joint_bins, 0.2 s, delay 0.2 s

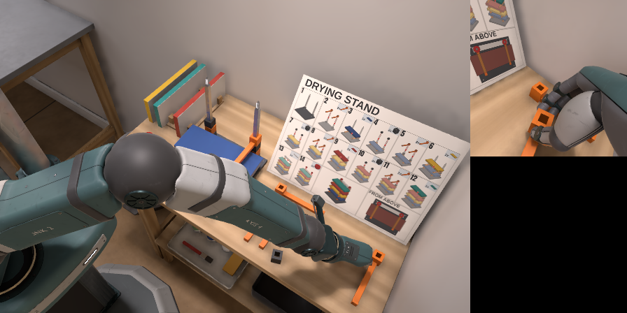R joints -40 57 83 -2 33, 580 475 55, -9 35 -93, 97 25 0, 20, tips 15 29 124, 24 63 126, 6 64 125. Torso joints 612. Base. Camera 547 35 874, -34 51 -79, 83 56 1

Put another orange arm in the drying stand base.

118 110 145 131 129 13 129 129 127 128 128 128 128 128 128 128 128 128 128
